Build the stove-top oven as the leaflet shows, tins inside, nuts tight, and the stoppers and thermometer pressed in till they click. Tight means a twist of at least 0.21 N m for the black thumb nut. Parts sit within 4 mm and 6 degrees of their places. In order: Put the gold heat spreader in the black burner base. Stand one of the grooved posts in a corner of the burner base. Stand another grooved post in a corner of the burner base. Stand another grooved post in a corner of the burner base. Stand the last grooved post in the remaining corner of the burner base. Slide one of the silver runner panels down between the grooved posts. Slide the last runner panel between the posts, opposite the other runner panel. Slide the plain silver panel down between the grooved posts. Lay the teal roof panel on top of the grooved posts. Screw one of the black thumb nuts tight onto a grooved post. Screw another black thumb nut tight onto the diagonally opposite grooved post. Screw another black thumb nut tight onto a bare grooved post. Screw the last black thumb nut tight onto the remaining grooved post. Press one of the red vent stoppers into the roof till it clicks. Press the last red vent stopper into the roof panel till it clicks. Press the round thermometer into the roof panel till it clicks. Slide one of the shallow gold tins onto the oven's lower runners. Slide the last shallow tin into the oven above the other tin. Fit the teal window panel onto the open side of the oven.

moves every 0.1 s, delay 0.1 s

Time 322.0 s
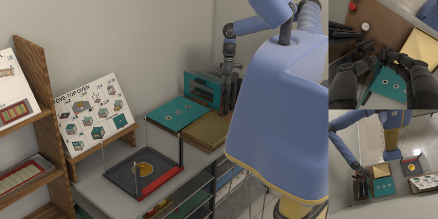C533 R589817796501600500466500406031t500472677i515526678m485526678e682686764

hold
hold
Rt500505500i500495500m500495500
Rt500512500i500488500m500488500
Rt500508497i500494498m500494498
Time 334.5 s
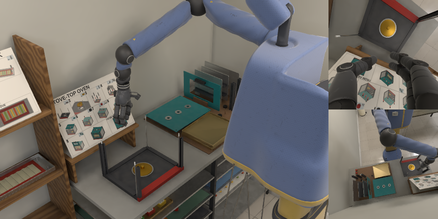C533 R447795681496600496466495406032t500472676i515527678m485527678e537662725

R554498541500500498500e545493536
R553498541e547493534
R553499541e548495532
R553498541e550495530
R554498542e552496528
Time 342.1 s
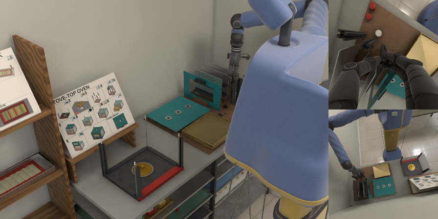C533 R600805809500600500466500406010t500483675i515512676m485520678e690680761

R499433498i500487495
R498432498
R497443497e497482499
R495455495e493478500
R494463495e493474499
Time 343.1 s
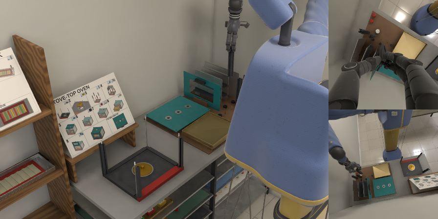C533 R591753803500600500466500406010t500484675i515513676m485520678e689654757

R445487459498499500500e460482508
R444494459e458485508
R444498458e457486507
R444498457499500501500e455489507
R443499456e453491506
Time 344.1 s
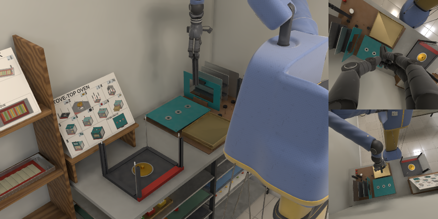C533 R535746760501600497468498405010t500484675i515513676m485520678e640636761

R443498457499500502500e447498496
R444498457e446500494
R444499457499499501500m500471486e444501491
R443499457499499501500e443500488
R443498458e443501485
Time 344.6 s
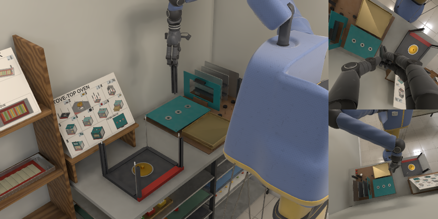C533 R505746739500600497468497405010t500484675i515513677m485520678e610633756

R444498458e444503483
R445500458499500501500e444506481
R448505461e447508481
R459517469e457515487
R473529479500499501500e469521494
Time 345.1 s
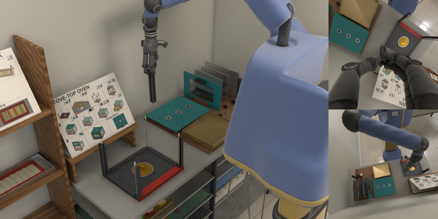C533 R476747718500600495468496405010t500484675i515513677m485520678e580633746

R487530489e483521500
R497522496e494517504
R501511499e499511504
R501503499500500501500e500506503
R500498498e500502501
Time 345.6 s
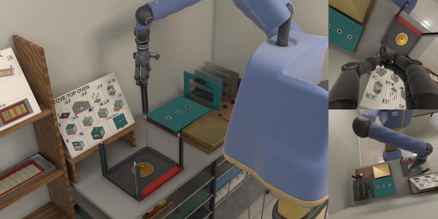C533 R469760712500600495469495405010t500484675i515513677m485520678e571641744

hold
hold
hold
hold
hold
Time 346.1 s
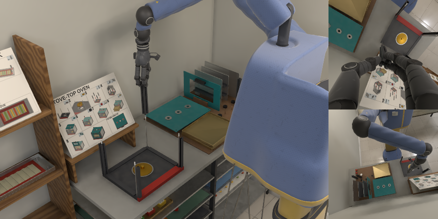C533 R469760712499600495469495405010t500484675i515513677m485520678e571641744

Ri500489496m500470485
hold
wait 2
R500499497
hold
hold
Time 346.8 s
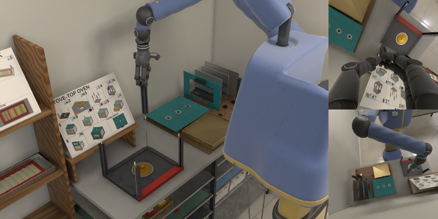C533 R469760712499600495469495405010t500484675i515513677m485520678e571641744

R500499498
R500501497500502500500
R500503496500503500500
R500504496
R500504498
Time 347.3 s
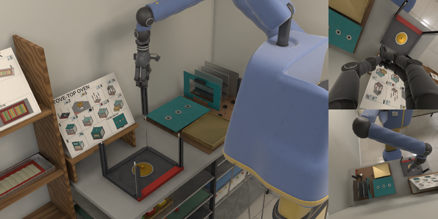C533 R469761711499600495467495406010t500484675i515513677m485520678e571642745

R500505498
R500506498
R500507498
R500506498
hold
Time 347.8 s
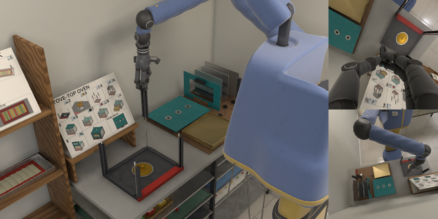C533 R469765711499600495467495406010t500484675i515513677m485520678e570644745

hold
Rt500525488m500469484
hold
R500500499
R500509499
R501520499499500501500
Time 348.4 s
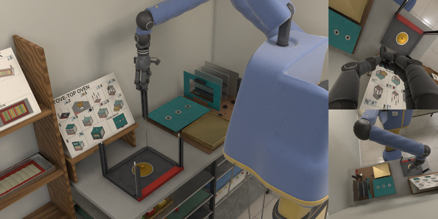C533 R469766711499600495467495406010t500483675i515512677m485520677e570645745

R501529499e497520505
R501535500e494523504
R500540499e492527504
R501544498e491530504
R501545497501500501500e491531503
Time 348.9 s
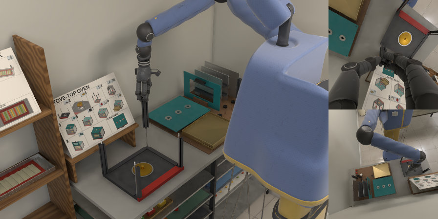C533 R469784712499600494467494406010t500483675i515512677m485520677e567654747

R501546498i500490497e491531502
R501546499
R500543499
R501537498501500501500
R501529498
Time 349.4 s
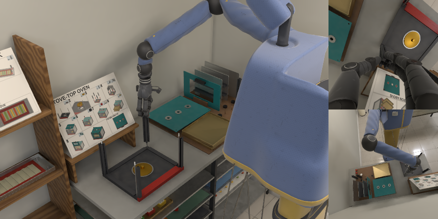C533 R469808711499600495467494406010t500483675i515512677m485520677e563670748

R500520498e494514498
R500513499
R500505499
hold
hold
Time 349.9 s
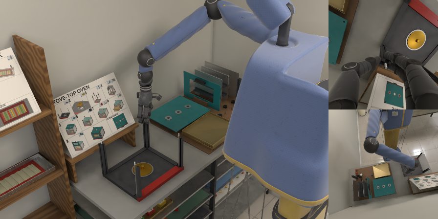C533 R469817711498600495467495406010t500483675i515512677m485520677e561676748

R500500498t500520491i500493497m500476488
Rt500507498i500498499m500491497
Rt500499500i500501500m500501500
Rt500498500i500502500m500502500
Rt500497500i500503500m500502500
Rt500496500i500505500m500503500
Rt500491500i500513501m500506500
Rt500493501i500515501m500506500
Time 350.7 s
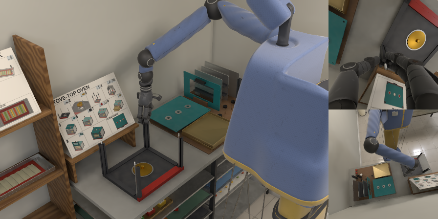C533 R469817711498600495467495406017t500479676i515515677m485524678e561676748

Ri500512501m500503500
Ri500504500m500499500
Ri500499500
hold
R500497499
R500488499
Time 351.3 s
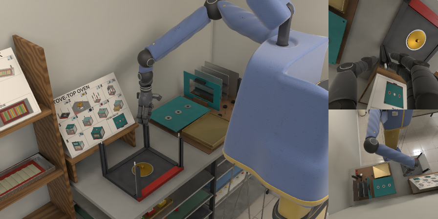C533 R469817711498600495467495406032t500472677i515528678m485527678e561676748

R501475499
R504459501500501500500
R511450506500502500500e518471506
R527458519500505499500e532473513
R542473530500507499500e545482520
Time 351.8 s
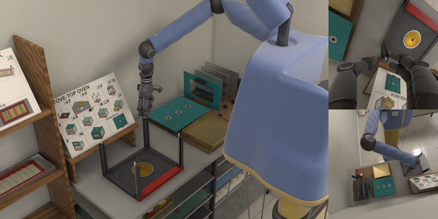C533 R471802713497600496466495406032t500472677i515527678m485527678e566667750

R553487538500509499500e553493524
R555494540500509499500e557498524
R555498539500509499500e556501521
R554498538500509499500e556501518
R554496538501509499500e556501515
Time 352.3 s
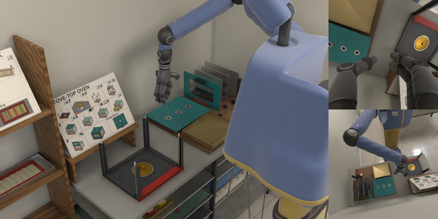C533 R497795732497600496452495412032t500472677i515527678m485527678e594661761

R555497539501509499500e558503513
R554497538500510499500e557503510
R555497539500510499500e556503507
R555497539501509499500e556504505
R555497539501509499500e556506503
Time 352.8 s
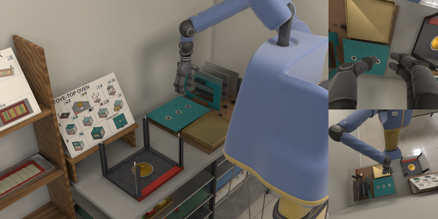C533 R525794754497600497438496422032t500472677i515527678m485527678e625661768

R554498539500509499500e552504500
R554497539500509499500
R554497538501509498500
R555497539501509498500
R554497539501510499500e546507493
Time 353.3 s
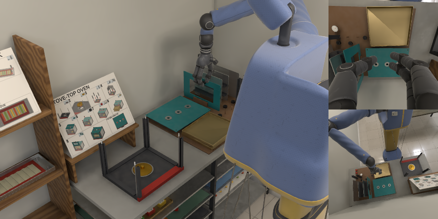C533 R554793775498600498426497433032t500472677i515527678m485527678e655664768

R554497539501510499500e543507492
R554497539501509499500e541508491
R554497538501509499500e536509491
R555497539501509499500e535509490
R554497539501509499500e529509491
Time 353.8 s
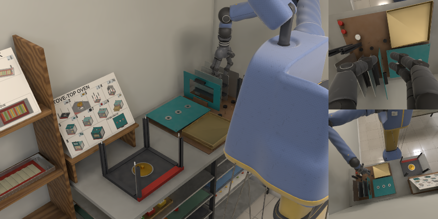C533 R582793797498600498416498446032t500472677i515527678m485527678e679668763

R554499539500509498500
R552502537501509498500
R542517529501507499500
R529531520501505499500
R514532510501503499500
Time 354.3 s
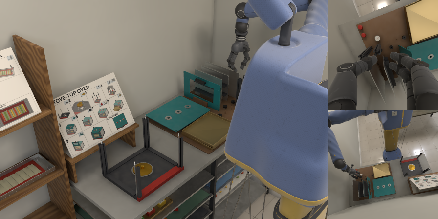C533 R608796817499600498408498460032t500472677i515527678m485527678e694673759

R504525503e494514504
R499512498e498511502
R500503497
hold
hold
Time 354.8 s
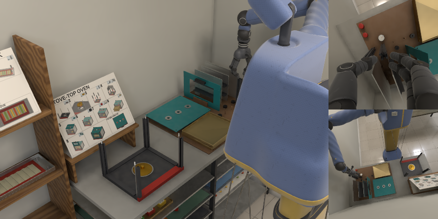C533 R612807820500600499407499463032t500472677i515527678m485527678e693678760

hold
hold
hold
hold
R499498499
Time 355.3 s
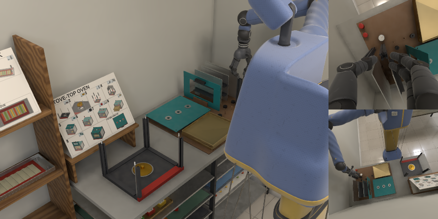C533 R612807820500600499407499462032t500472677i515527678m485527678e693678760

hold
hold
hold
R501504498e497509502
R502511499e498514502
R503516499501500500500
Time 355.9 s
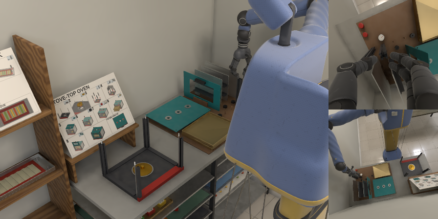C533 R612808820500600499407500462032t500472677i515527678m485527678e693679760

R501516499
R500515498e494509503
R500513498e497514502
R500507498
hold
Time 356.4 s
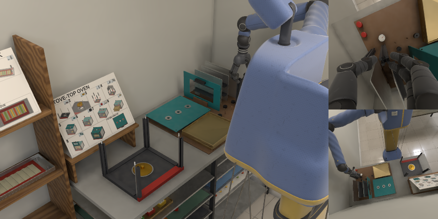C533 R613817821500600499407500462032t500472677i515527678m485527678e692685760

hold
hold
hold
hold
Rt500508500i500493500m500492500
Rt500512500i500489500m500489500
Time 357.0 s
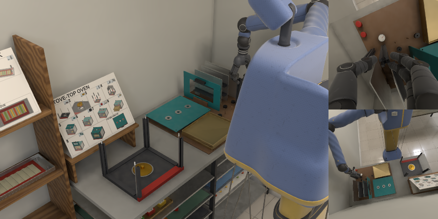C533 R613817820500600500407500462031t500473677i515527678m485527678e692686760

Ri500489500m500489500
Rt500505500i500495500m500495500
Rt500502499i500498499m500500499
Rt500513494i500490496m500493497
Rt500524488i500481492m500484493
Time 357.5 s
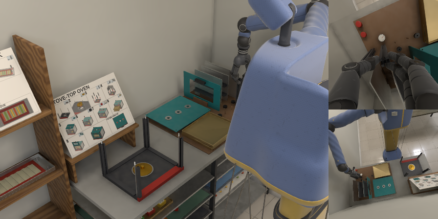C533 R613817820500600500407500462016t500480677i515521679m485518678e692686760

Rt500531483i500474489m500477490
Rm500481492
Rt500529485i500473488m500484493
hold
hold
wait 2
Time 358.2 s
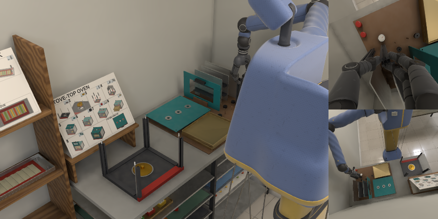C533 R613817820500600499407499462010t500484675i515521678m485512676e693686760

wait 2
R501487498
R501475498
R500464499
R499457498
R497447496
